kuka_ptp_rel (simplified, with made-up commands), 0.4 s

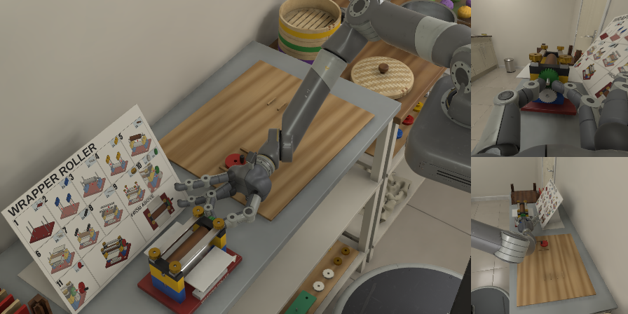R joints 37 100 47 100 43 43 -90, 516 347 92, 10 99 -5, 99 -10 0, 10, tips 0 -19 176, 30 122 160, 0 14 175, -30 119 162. Torso joints 913. Base. Camera -48 1265 1397, 34 -61 -71, -88 -47 -2

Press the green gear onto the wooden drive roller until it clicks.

PTP_REL {A1 0.10, A2 -0.10, A3 -0.07, A4 0.01, A5 -0.14, A6 0.16, A7 0.06}
GRIP(21.2)
SET_thumb({thumb_x 0.0, thumb_y -5.9, thumb_z -0.6})
SET_middle({middle_x 0.0, middle_y -8.5, middle_z -0.9})
SET_base({forward 0.0, left 0.0, turn_left 0.05})
